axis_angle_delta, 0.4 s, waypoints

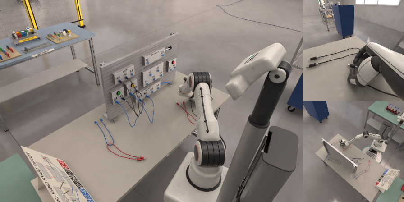R 369 -724 -1, 28 -47 -84, -86 -51 0, 10, tips 25 44 154, 25 90 156, 9 62 105, -14 57 94, -30 56 85. Base. Camera -31 654 1093, 40 -67 -63, -85 -52 1

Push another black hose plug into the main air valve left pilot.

position: -0.1 0.2 -0.1; rotation: 0.82 -0.28 -0.51 0.7; gripper: 0.7; thumb: -0.1 0.3 0.0; index: 0.0 -0.4 0.0; middle: 0.0 0.1 0.0; ring: 0.0 0.0 0.0; little: 0.0 0.0 0.0
base: 0.0 0.0 0.0
